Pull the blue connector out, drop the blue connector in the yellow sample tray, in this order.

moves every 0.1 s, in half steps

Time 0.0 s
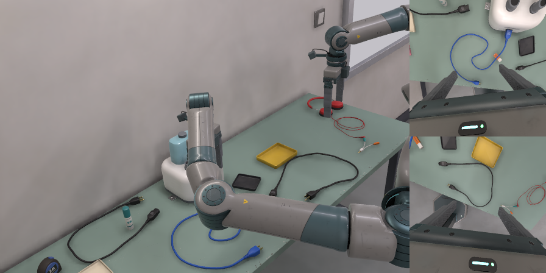C532 R602699601500600500553500585128e687620602 L483714528500600500553500585128e492676449

R501498497 L501498497
B500500505
B500500516
B500500531
B500500546
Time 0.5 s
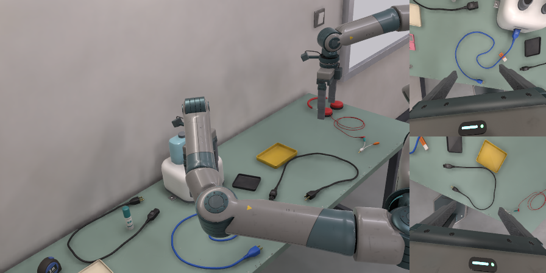C532 R593699598500600500547500588128e680620604 L479714517500600499547501588128e493676442

B500500557
B500500564
B500500568
B500500567
B500500562
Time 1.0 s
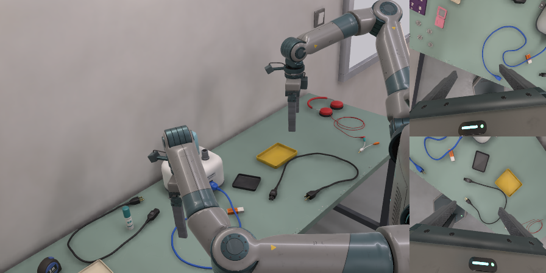C532 R560699582501600500524500597128e643620609 L469714476500600500524500597128e501676406

B500500554
B500500542
B500500527
hold
hold
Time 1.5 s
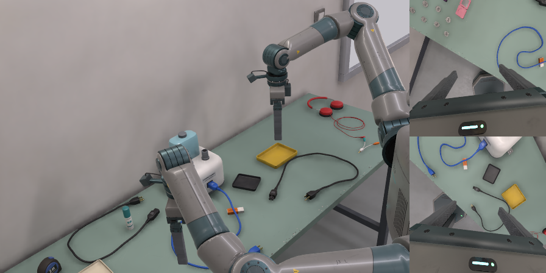C532 R547699572501600500513500599128e623620608 L469714457500600500513500599128e509676388

hold
hold
hold
hold
R490504497501504502460
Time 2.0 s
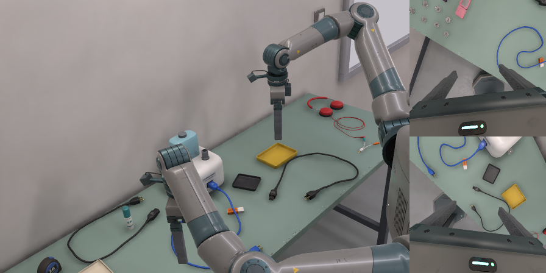C532 R547699572500600500513500599125e623620608 L469714457500600500513500599128e509676388

R475512496501508504460
R449524494505518509460
R427536491506526513468
R407546487508532516500
R394552488508536518500
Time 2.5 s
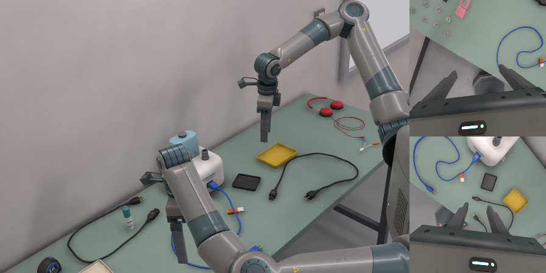C532 R533706571494600504529498596056e614617604 L469714457500600499513501599128e509676388

R390556487510538518500e393488460
R389558490509538520500e390508468
R389562491509536520500e389536483
R390566493509536520500e391556491
R395574496508536518500e392570495
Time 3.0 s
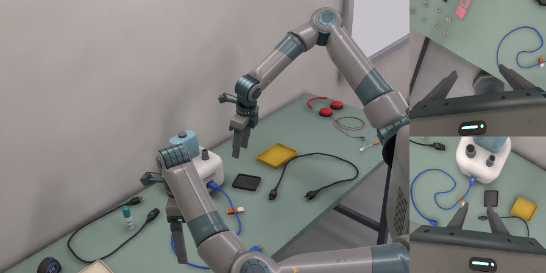C532 R509720570484598515554496584056e591619598 L469714457500600499513501599128e509676388

R401578500508534518500e397570489
R408586504508532518500e402560479
R418590509506528517500
R434594512505522513500
R449590517504516511500
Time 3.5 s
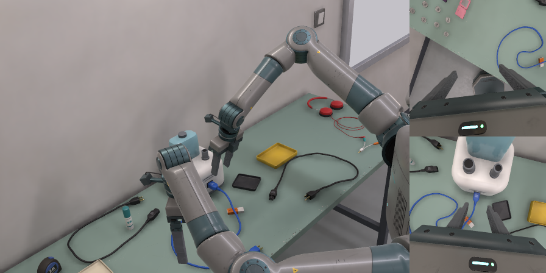C532 R491739571479595523571499571056e572631593 L469714457500600499513500599128e509676388

R466574518503512508500
R482552515
R492528507501504504500
hold
hold
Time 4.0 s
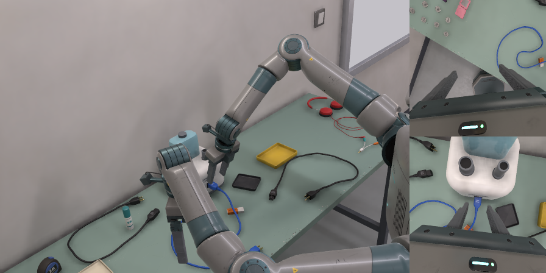C532 R488748574477594525574500567056e565637592 L469714457500600500513500599128e509676388

R502498499
hold
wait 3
R503494497
hold
hold
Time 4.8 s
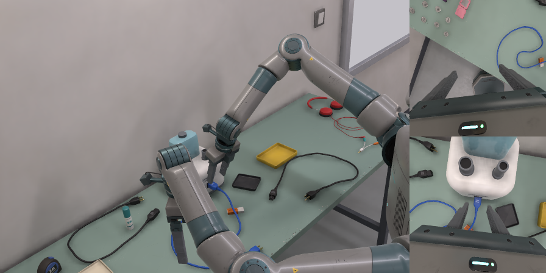C532 R488748573477594525574500567056e565636592 L469714457500600500513500599128e509676388

hold
hold
R500506500
R496516501
R494530506
R489542510502498499500
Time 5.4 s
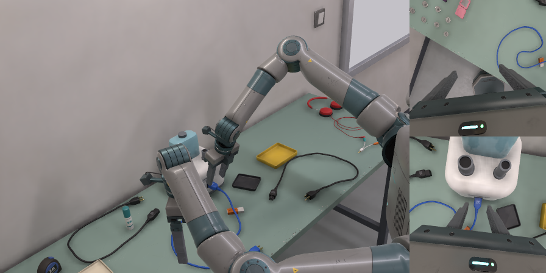C532 R487751574477594525574500567056e564638591 L469714457500600500513500599128e509676388

R489550512
R489548512
R491540510
R494528506e486530503
R497516503e491522503
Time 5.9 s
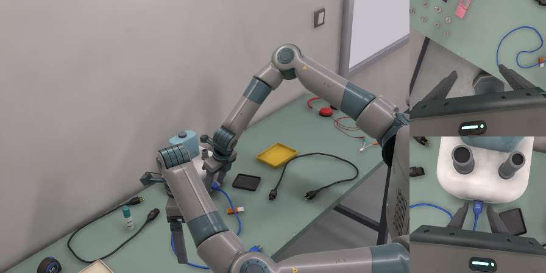C532 R484760577477594526573499568056e560644591 L469714457500600500513500599128e509676388

hold
hold
R501498497500500500460
R503498497500500500460
R503498497500500500465
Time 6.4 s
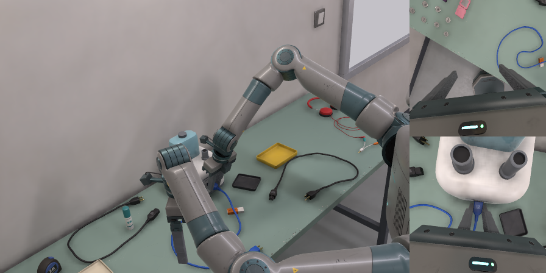C532 R484761577477594526573499568025e560645591 L469714457500600500513500599128e509676388

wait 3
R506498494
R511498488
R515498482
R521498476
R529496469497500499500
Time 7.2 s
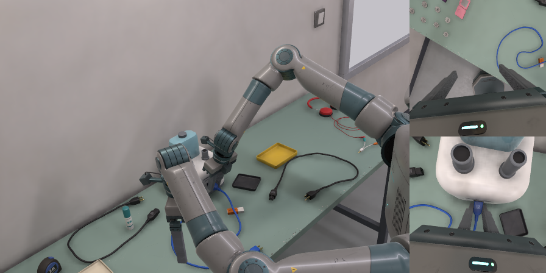C532 R484761577476593527573500568025e560644591 L468714457500600499513501599128e509676388

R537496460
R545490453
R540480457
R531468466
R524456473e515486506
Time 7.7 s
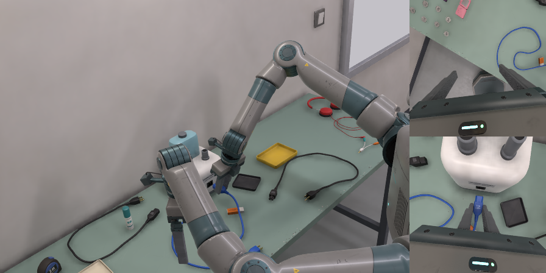C532 R492759568476594525573500568026e561641590 L469714457500600500513500599128e509676388

R517456482e517496513
R513462487e514504516
R506476494e505506509
hold
hold
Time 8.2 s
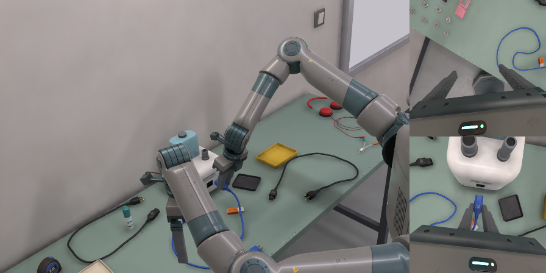C532 R494752566477594525573500568025e565640593 L469714457500600500513500599128e509676388

hold
hold
hold
R507484502
R511470509500504500500
R522442520497508499500
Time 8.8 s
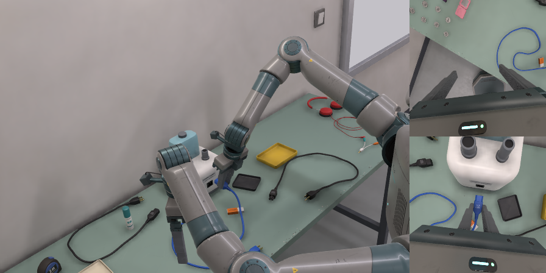C532 R494750567477594525574500567025e566639594 L469714457500600500513500599128e509676388

R531420529497510499500
R542404543495514498500
R552400554495518498500e581472540
R560408564492522496500
R570418573492526496500
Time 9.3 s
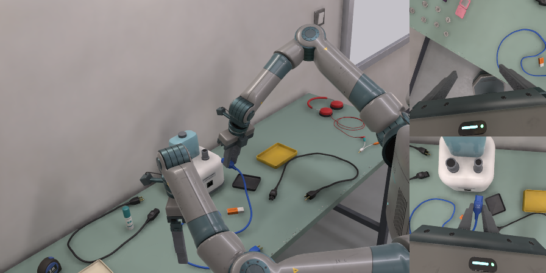C532 R503732576480595524581502559025e582632602 L469714457500600500513500599128e509676388

R577434582492528496500
R583448588492530496500
R587464593492532494500
R587478595492534494500e594542552
R588488597492534494500
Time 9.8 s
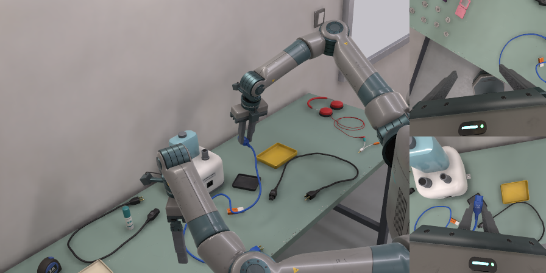C532 R520722595487597521592503540025e605635613 L469714457500600500513500599128e509676388

R591496598492534494500
R591498598492534494500
R593500597490534495500
R591506598492534496500
R590514596492534496500
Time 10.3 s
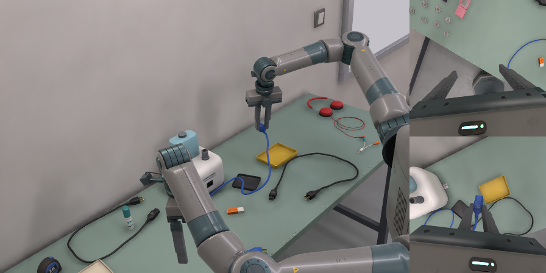C532 R538722616495599515599503516025e626651623 L469714457500600500513500599128e509676388

R585530594492532496500
R580548587494530494500
R572572575494526494500
R562592563496522495500e531654504
R548610547499514496500e526644495
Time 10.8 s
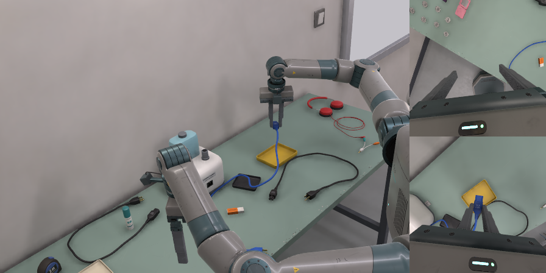C532 R554733634499600510600501496025e638682627 L469714457500600500513500599128e509676388

R538620536501510497500
R526618525
R518610517
R513586508
R510562505
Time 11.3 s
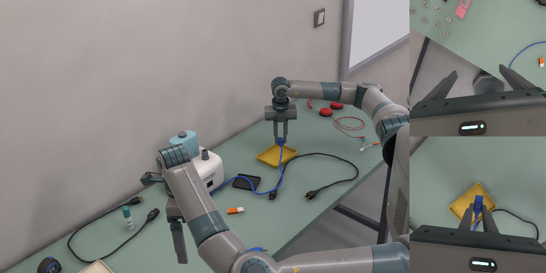C532 R559757640501600510600500491025e642702625 L469714457500600500513500599128e509676388

R507534502
hold
hold
hold
hold
R501502497
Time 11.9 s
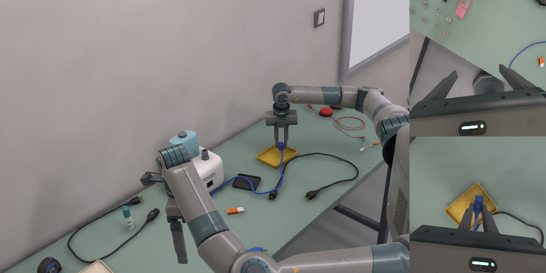C532 R559762640501599510600500491025e643705624 L469714457500600500513500599128e509676388

R501510497
R501522497
R501530497
R501530497
R501522497
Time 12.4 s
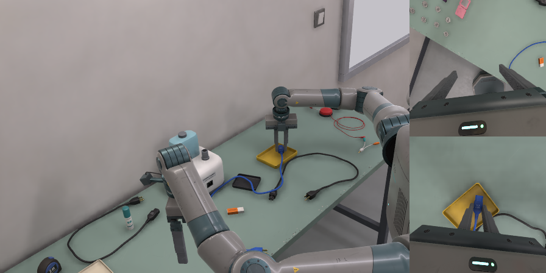C532 R559767640501600510600500491025e643706624 L469714457500600499513500599128e509676388

R501512497
hold
R503502497
hold
hold
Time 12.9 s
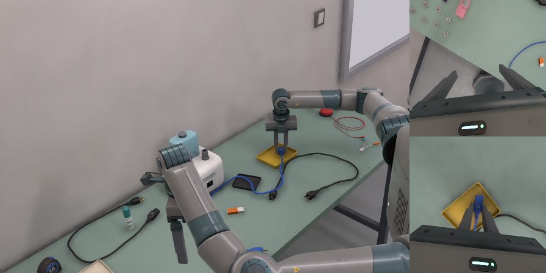C532 R559768640501599510600500491025e643706624 L469714457500600500513500599128e509676388

R503502497497500499520
hold
hold
hold
R503488497
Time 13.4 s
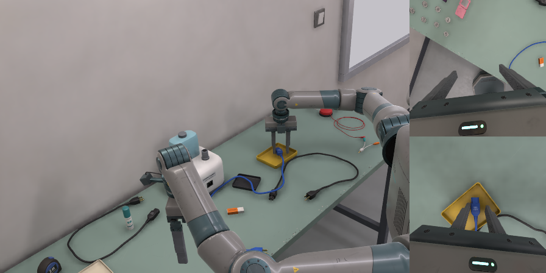C532 R559769640501600509600500491045e643706624 L469714457500600499513500599128e509676388

R502474495
R502446493
R501416491
R502390489
R502380487
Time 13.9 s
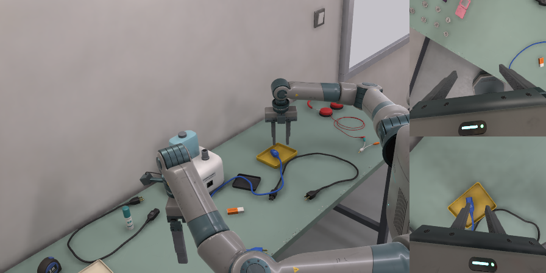C532 R559754639501600509600500491045e642702625 L469714457500600499513500599128e509676388

R502388487
R501412489
R502444493
R503470497
hold
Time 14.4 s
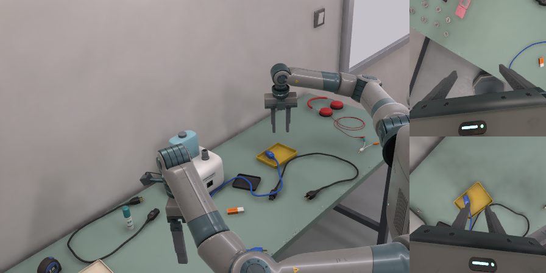C532 R558740637501600509600500491045e640694626 L469714457500600500513500599128e509676388

hold
hold
hold
hold
hold
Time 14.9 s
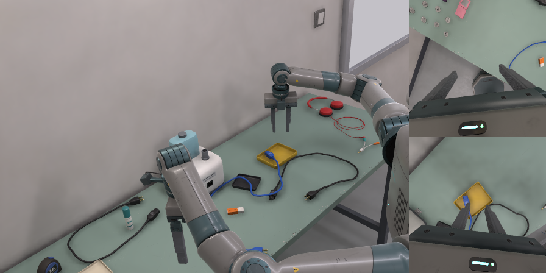C532 R559740637501600509600500491045e640694626 L469714457500600500513500599128e509676388

hold
hold
hold
hold
hold
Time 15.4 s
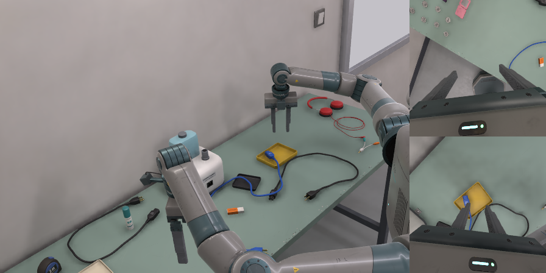C532 R559740637501600509600500491045e640694626 L469714457500600500513500599128e509676388

done
